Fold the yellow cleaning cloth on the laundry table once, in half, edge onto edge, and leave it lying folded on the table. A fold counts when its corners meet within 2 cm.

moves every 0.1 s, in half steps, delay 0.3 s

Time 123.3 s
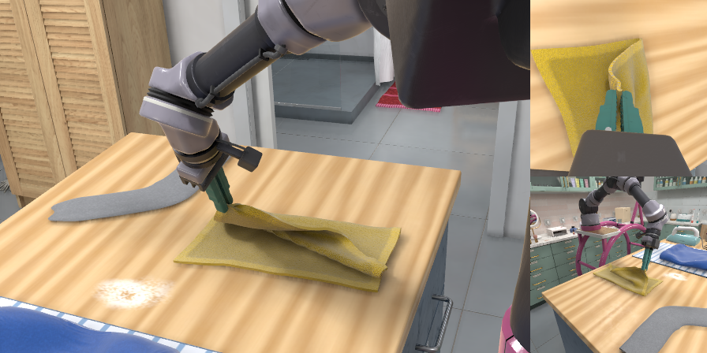C527 R473630477511587548551453572004e535528395

R462534497
R474524501
R489512502
R499502502
hold
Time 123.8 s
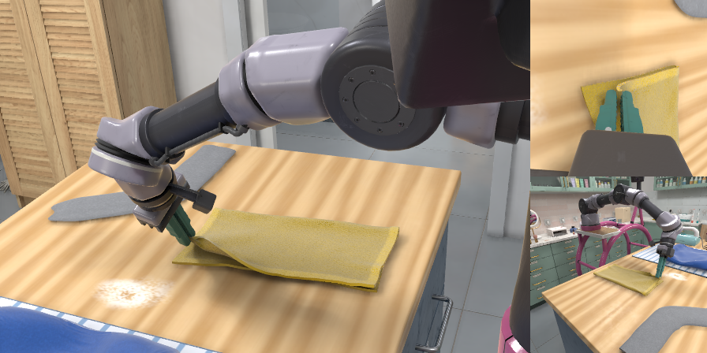C527 R459641473512585551549450571004e527549391

hold
hold
hold
hold
hold
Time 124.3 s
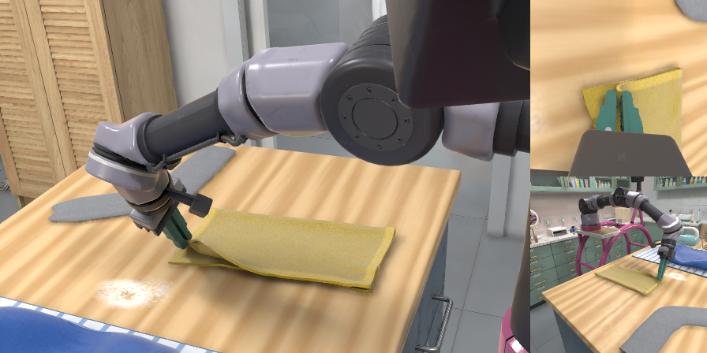C527 R458642474512585551549450571004e527553392

R501498498
hold
hold
hold
R504496488
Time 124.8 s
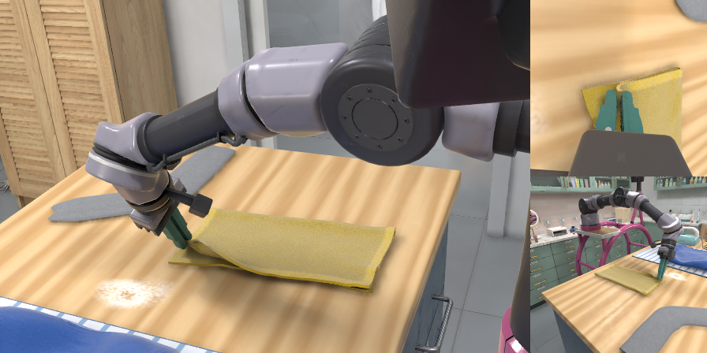C527 R458642474512585551549450571004e527553392

R509496479500500500520
R506494482
R505494494
R502496497
hold
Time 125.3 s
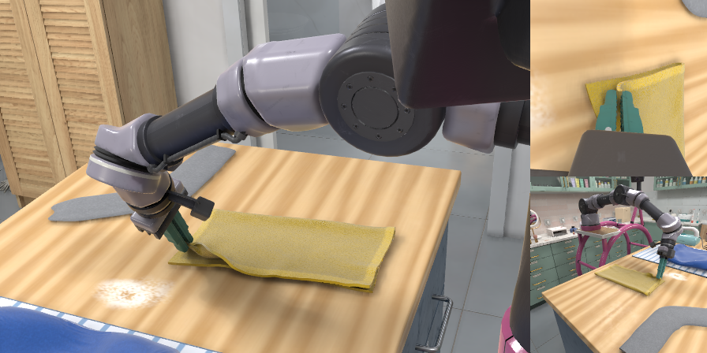C527 R459642471512585551549450571004e526550390

hold
hold
R501496498
hold
hold
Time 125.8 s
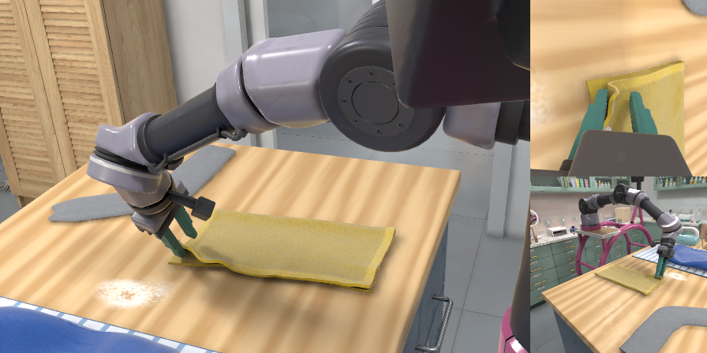C527 R459642471512585551549450571024e526548390

hold
R494498488488500506503
R487500477475500513506
R489500479469502517500
R490502480468502516509
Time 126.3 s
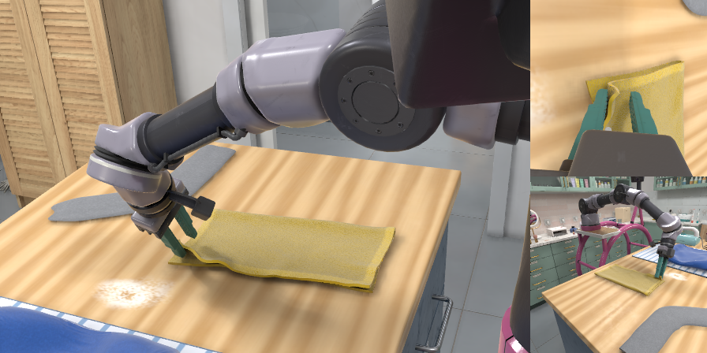C527 R459642470512586550549451572024e526548390

R491504483468500516500
R491504483468500516503
R492504484468502516500
R492504484471502515500
R489504484482500511500
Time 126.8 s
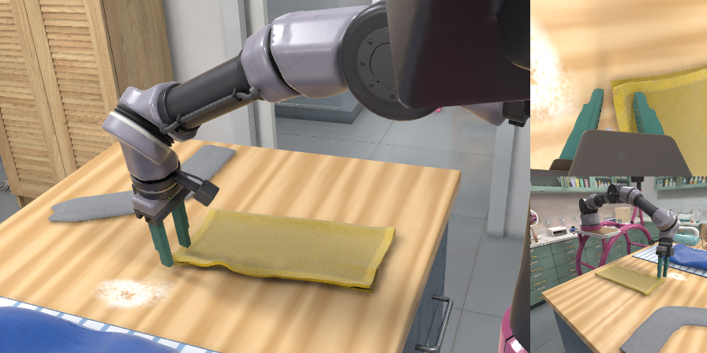C527 R455643465498597524555481581036e532547400

R488506483
R488504486
R492494491
R501472488
R509450482500500500507
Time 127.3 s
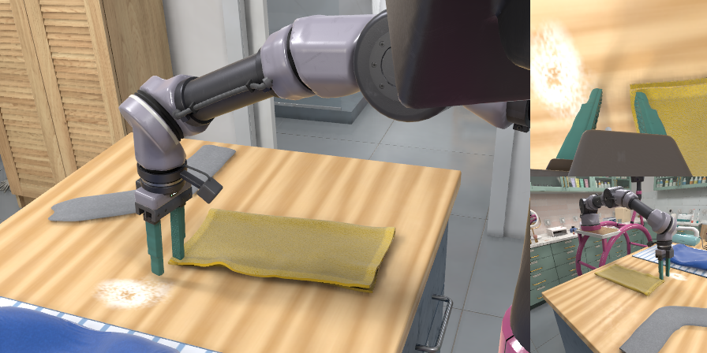C527 R452645462490599507556500583036e536551407

R521434473500500497500
R536430462498500496513
R554430453498500496500
R567436448498500496508
R574446446496500495500
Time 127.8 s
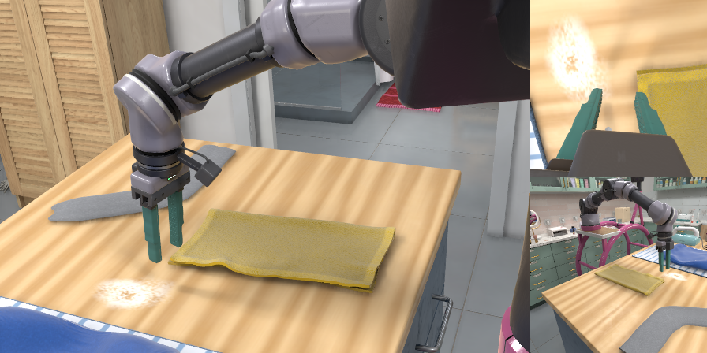C527 R455634457491599507556500583036e537540405

R578452447496500495506
R581458446496500495500
R584460446496500495506
R584464446496500495500
R584466446496500495506
